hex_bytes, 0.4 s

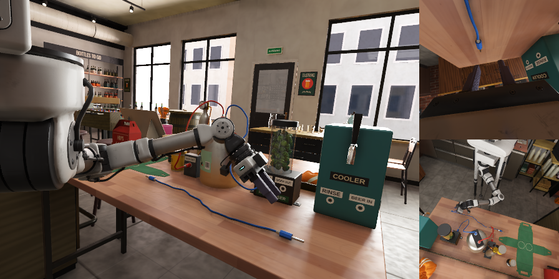R 186 226 587, 65 70 -29, 44 -3 90, 40. Camera 327, 1 15 99, 100 -6 0

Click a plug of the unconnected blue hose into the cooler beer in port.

7A67769A791481D8F1A26
